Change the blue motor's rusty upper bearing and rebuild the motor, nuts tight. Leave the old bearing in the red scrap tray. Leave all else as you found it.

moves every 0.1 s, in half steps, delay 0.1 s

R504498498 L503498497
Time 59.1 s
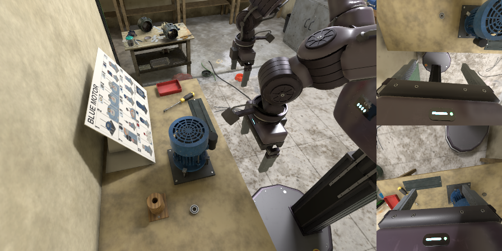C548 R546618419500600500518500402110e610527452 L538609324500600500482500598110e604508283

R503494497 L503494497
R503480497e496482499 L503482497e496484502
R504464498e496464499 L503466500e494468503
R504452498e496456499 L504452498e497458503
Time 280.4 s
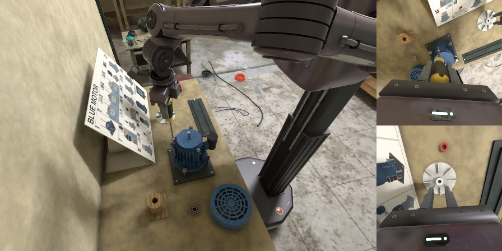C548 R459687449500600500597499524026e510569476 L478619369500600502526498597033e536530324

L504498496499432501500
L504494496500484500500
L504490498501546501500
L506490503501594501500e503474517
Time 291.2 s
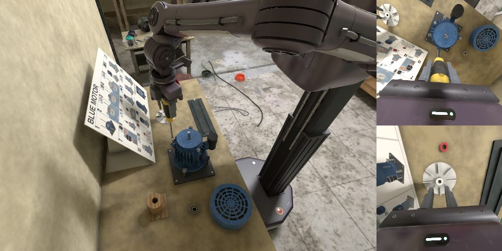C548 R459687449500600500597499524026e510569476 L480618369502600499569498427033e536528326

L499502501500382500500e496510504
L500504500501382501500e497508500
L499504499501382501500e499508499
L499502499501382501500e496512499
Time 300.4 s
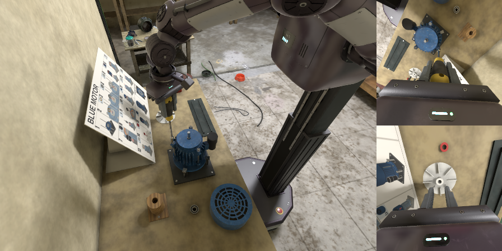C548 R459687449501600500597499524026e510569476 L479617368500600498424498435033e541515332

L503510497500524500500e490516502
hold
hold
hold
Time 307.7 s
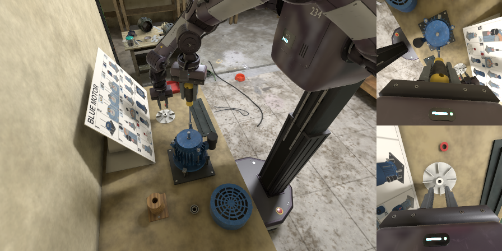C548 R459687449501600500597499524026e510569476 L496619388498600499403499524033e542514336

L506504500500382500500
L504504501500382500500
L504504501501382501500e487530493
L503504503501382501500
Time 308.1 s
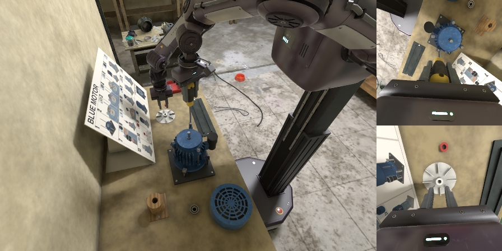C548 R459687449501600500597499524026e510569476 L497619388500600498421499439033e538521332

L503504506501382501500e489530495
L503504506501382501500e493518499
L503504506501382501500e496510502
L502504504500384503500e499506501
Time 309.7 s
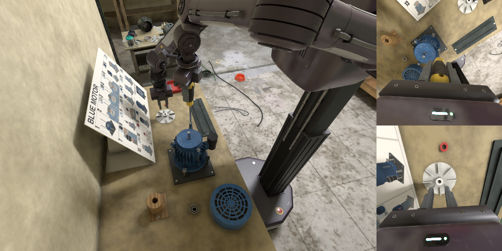C548 R459687449501600500597499524026e510569476 L496619389500600502545498589033e536529328

hold
L503504497499498501500
hold
hold
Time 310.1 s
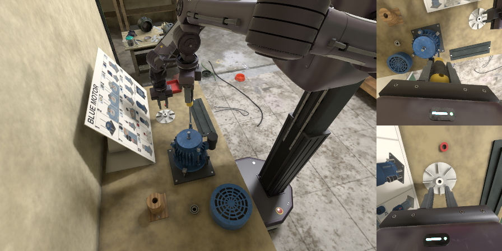C548 R459687449501600500597499524026e510569476 L495619389499600502506498600033e535530327

L503498497
L501494496500508500500e503482511
L501490499500546500500e508466521
L504490501500588500500e509462525
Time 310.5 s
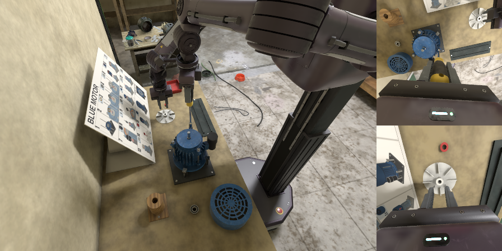C548 R459687449501600500597499524026e510569476 L495619388500600502508498600033e536529327

L507492504499606501500
L506494503499608501500
L506498500500610500500
L506498500500610500500
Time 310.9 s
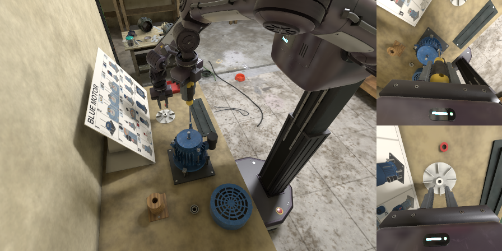C548 R459687449501600500597499524026e510569476 L496617389500600501572499569033e538521332

L507498498500608500500
L508498497500608500500
L510498498500610500500e513472527
L507496498500610500500e516470529
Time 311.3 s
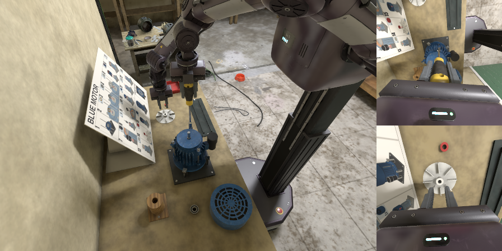C548 R459687449501600500597499524026e510569476 L496618389502600500600498493033e540516335

L506498497500608500500
L507498496500608500500
L505498494501608501500e509488514
L505498494501608501500e504496507
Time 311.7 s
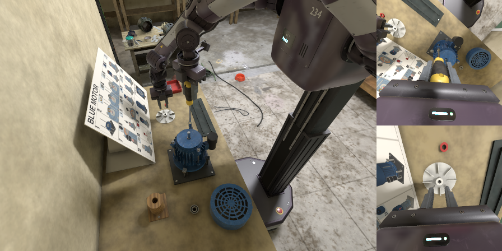C548 R459687449501600500597499524026e510569476 L497617389502600499562498422033e544510340

L504498493500610500500e497504503
L503496494500610500500e496504502
L501498496500608500500e496504502
L501498496500608500500e497504500
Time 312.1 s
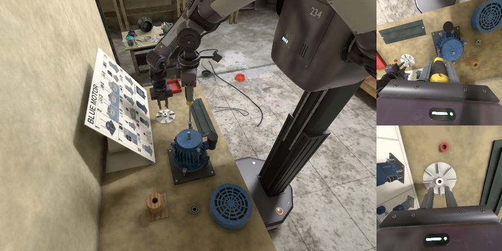C548 R459687449501600500597499524026e510569476 L497617388500600498494498400033e545508340

L501498496500610500500e499502501
L501498496500610500500e500502503
L501498496500610500500e499504501
L500498497500608500500e497504500
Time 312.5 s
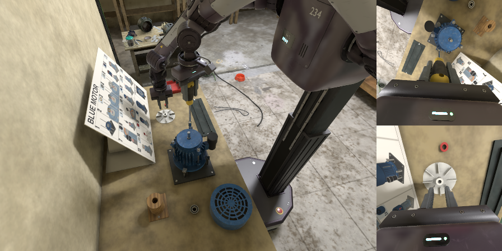C548 R459687449501600500597499524026e510569476 L497617388499600498416498445033e545508340

L499498499500608500500e497502503
L500498500500610500500e496504504
L500498500500610500500e496506502
L500498500500608500500
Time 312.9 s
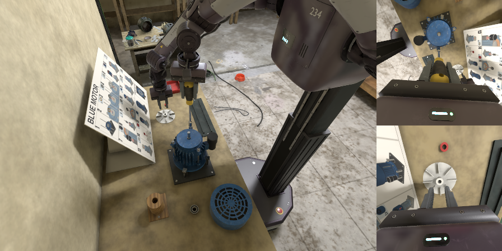C548 R459687449501600500597499524026e510569476 L496617388498600499403499525033e545508340

L500498500500608500500
L501498501500602500500
L504506501500564500500
L504512498500522500500
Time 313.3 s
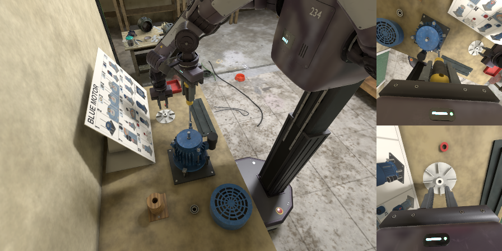C548 R459687449501600500597499524026e510569476 L495617388499600501451499587033e547505343

hold
L503504497
hold
L503504497500500500500
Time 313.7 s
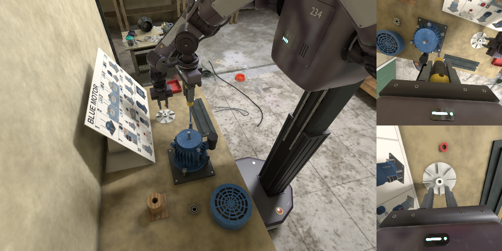C548 R459687449500600500597499524026e510569476 L496619388499600501460499592033e547505344

hold
L504504498
L504504498500490500500
L506504497500450500500
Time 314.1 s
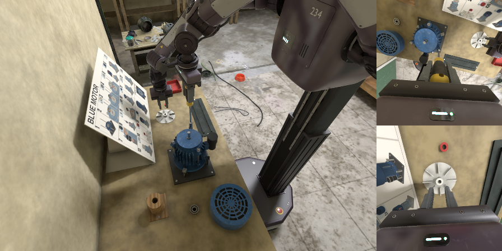C548 R459687449501600500597499524026e510569476 L495619388499600501460499592033e547505344

L505504494500406500500e472538463
L505504494500384500500e468546458
L508504494501380501500
L510504495501380501500
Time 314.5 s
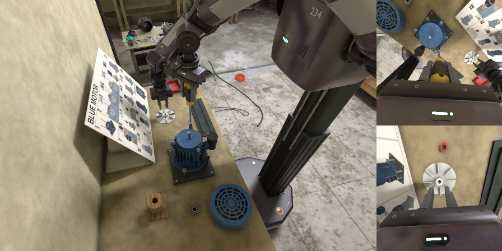C548 R459687449501600500597499524026e510569476 L496619388498600500423499564033e543511339

L508504497503380500500
L508504500501380499500
L507504501501380499500
L507504501503380500500
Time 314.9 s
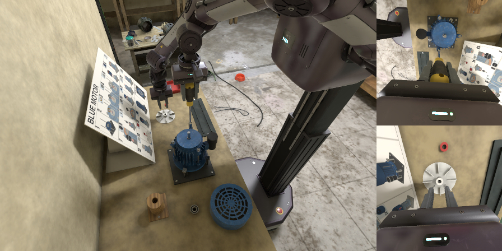C548 R459687449500600500597499524026e510569476 L497619388499600498405498469033e540517334

L507504501501380501500e488528489
L506504503501380501500
L504504504501378501500e489530495
L503504503501378501500e493518499
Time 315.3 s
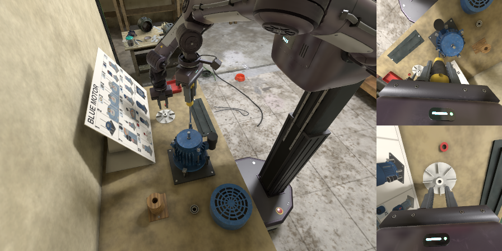C548 R459687449501600500597499524026e510569476 L497619388500600498454498411032e537523331

L502504504503380500500e494512500
L502504504501380501500e497508500
L500504503501380501500e497508500
L499504501501380501500e497508500
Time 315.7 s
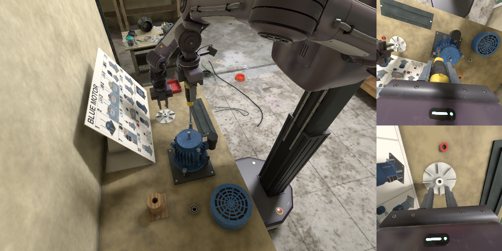C548 R459687449501600500597499524026e510569476 L497619389502600499551498414032e536525331

L499504501501380501500e497506500
L499504501500380503500e496512499
L499504499500380503500e497508497
L497504497501380501500e497510494
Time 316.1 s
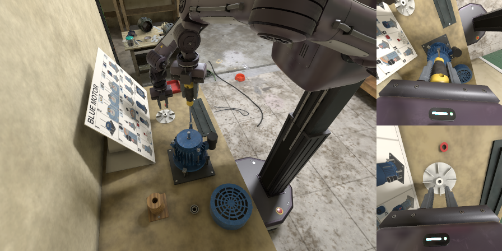C548 R459687449500600500597499524026e510569476 L497618390502600500599498486032e536526331

L497504494501380501500e498508496
L498504496500380503500e498508496
L500504494499380501500e497510497
L498504493500380500500
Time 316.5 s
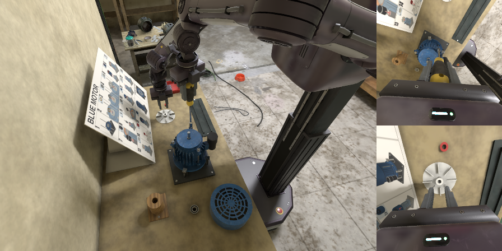C548 R459687449501600500597499524026e510569476 L496618390501600501580498560032e536527330

L500502492500388500500e493526490
L503500494500428500500
L504494496500480500500e497512497
L506492497500544500500
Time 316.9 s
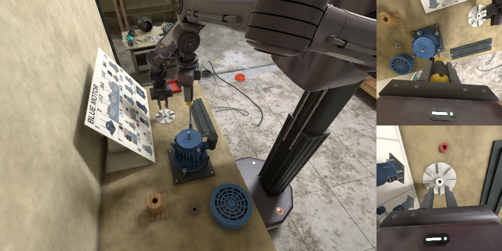C548 R459687449501600500597499524026e510569476 L495618389500600501508499600032e535530328

L506490503501592501500
L507492504501612501500
L507496501499618501500e508468521
L506498500500618500500
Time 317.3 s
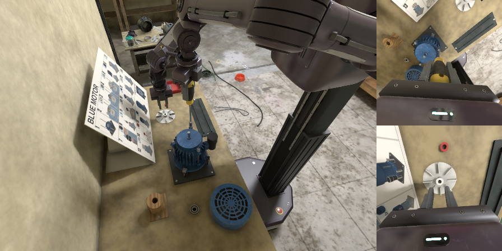C548 R459687449501600500597499524026e510569476 L496617389500600502560499580033e536527329

L506498500500618500500e510468521
L507498498500618500500
L507498498500618500500
L508498497500616500500e515468522
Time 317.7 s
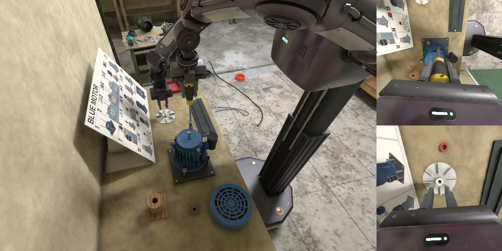C548 R459687449501600500597499524026e510569476 L496617390501600501600499503033e538520333

L508498497501616501500e516466526
L507496496501618501500e516468526
L505498494500618500500e516472529
L504498493500616500500e516474529
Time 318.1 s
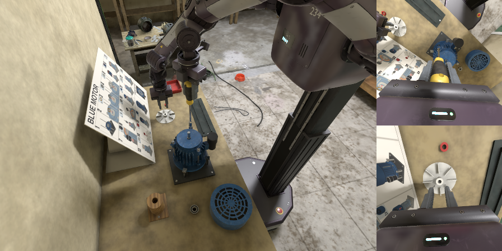C548 R459687449501600500597499524026e510569476 L497617390501600500565499424033e542512337

L503498494500616500500e513482521
L503498494501618501500e507490513
L503498494501618501500e503496506
L503496494500618500500e499502504
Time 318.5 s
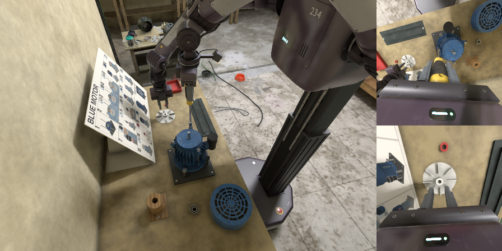C548 R459687449501600500597499524026e510569476 L497617389501600499481499402033e546507342

L501498493500616500500e496506502
L498498496500616500500e497502503
L498498496500618500500e499502504
L500498497500618500500e500502506
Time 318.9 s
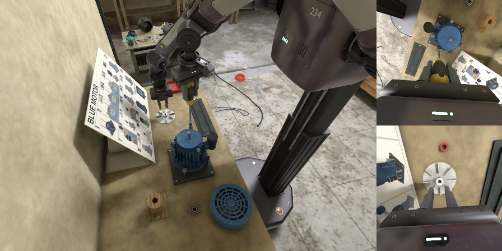C548 R459687449501600500597499524026e510569476 L497617388500600499412499452033e546507341

L501498499500618500500e499502504
L500498500500618500500e494506500
L500498500500618500500e494506503
L499498501500618500500
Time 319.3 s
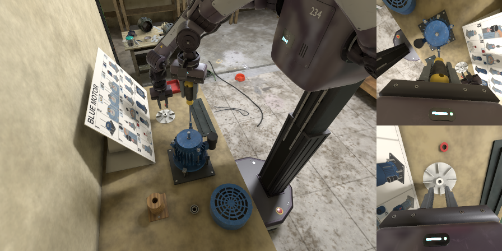C548 R459687449501600500597499524026e510569476 L496617388499600499408499539033e546506341

L499498501500610500500
L503506500500568500500
L504510498
L504508498
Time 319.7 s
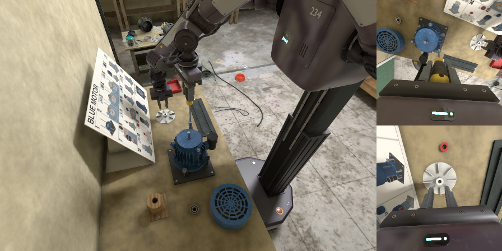C548 R459687449501600500597499524026e510569476 L495618388499600500458499591032e548504345

hold
L503502497501500501500
hold
hold
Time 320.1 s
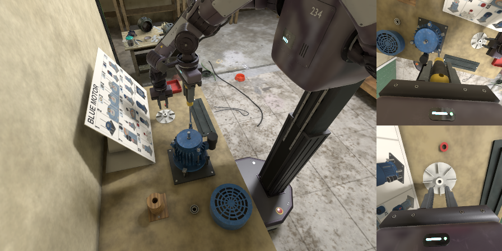C548 R459687449501600500597499524026e510569476 L496619388499600500459499591032e548505345

L504502498500450500500e480526478
L504502496501400499500
L505502494503382500500
L507498496503382500500
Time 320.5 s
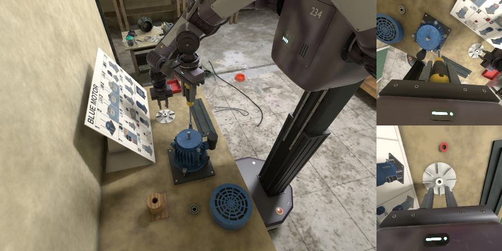C548 R459687449501600500597499524026e510569476 L496619388499600500430500571032e545508341

L507498498501382501500
L508498500501382501500
L507498501501384501500
L506498500501382501500
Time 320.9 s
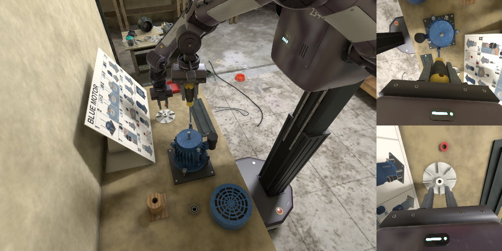C548 R459687449501600500597499524026e510569476 L497619388499600499401499489032e541515335

L504498501501382501500
L504498501501382501500e488526492
L504498501501382501500
L504498501500382503500
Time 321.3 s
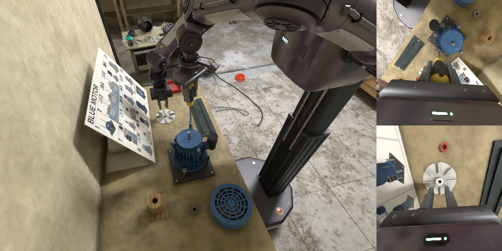C548 R459687449501600500597499524026e510569476 L497619388501600498446499416032e538521332

L503498503500384503500e491522497
L501498501500384503500e497504506
L501498501500382503500e497504509
L500498503499382501500e497504509
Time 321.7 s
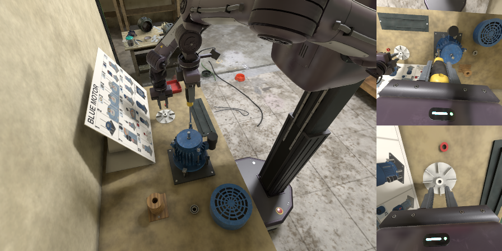C548 R459687449501600500597499524026e510569476 L498619389501600499521499402032e536525331

L499498501500382500500e499500510
L500500500499382501500e497506503
L500498500500384503500e497506503
L499498499500384503500e497506503
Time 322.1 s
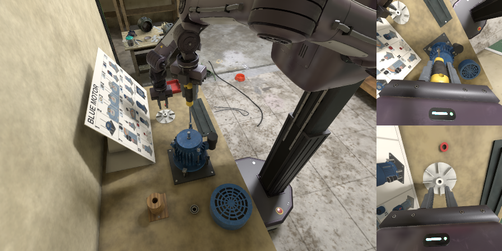C548 R459687449501600500597499524026e510569476 L497619390502600500594498465032e536526331

L500498497500382500500e497506500
L500498497500382500500e497504503
L500498497500382500500e497506500
L501498496500382500500e499504501
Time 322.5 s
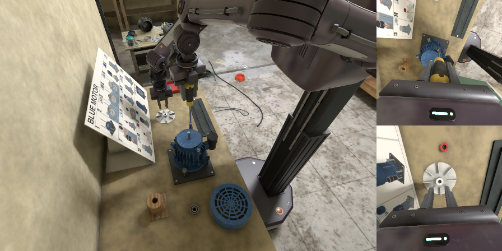C548 R459687449501600500597499524026e510569476 L496619390501600501586499551032e536527330

L503498494500384500500e498508496
L503498494501392501500
L504494496500432500500
L503490497501484499500
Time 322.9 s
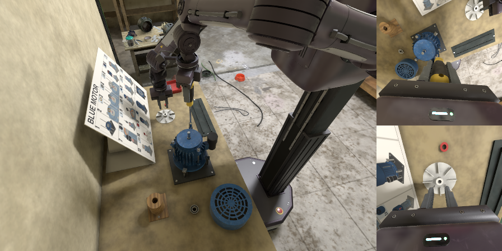C548 R459687449501600500597499524026e510569476 L496619389500600501517499599032e536529328

L503488500501546499500
L504490501500594500500e508470518
L506494503500612503500e509464525
L506496503501616501500
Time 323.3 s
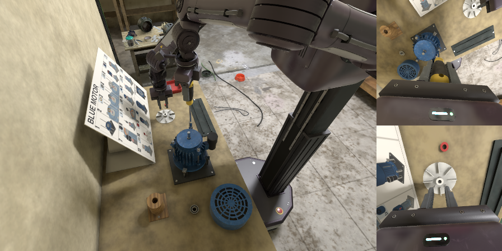C548 R459687449501600500597499524026e510569476 L495617389501600501542498591032e536526329

L507498501500618500500
L507498498500618500500
L508498497500616500500
L508498497500616500500
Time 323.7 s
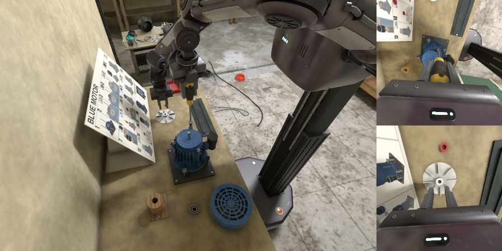C548 R459687449501600500597499524026e510569476 L496617390502600501597498525032e539520333

L508498497499618501500
L506496497500618503500e516468526
L506496497501616501500
L505498494500618500500
